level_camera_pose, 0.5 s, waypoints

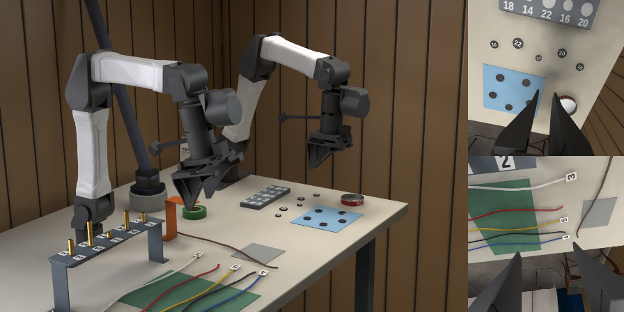R -83 519 1513, 22 97 -9, 47 -3 88, 75. L 196 574 1939, -4 100 -1, 54 3 84, 21. Camera 686, 0 27 96, 100 2 0
R479630628522597491547497588075 L549643735496600499554503584021

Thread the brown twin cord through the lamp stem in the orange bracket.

R459621643544589485543494590075 L526646716481598498553512584021
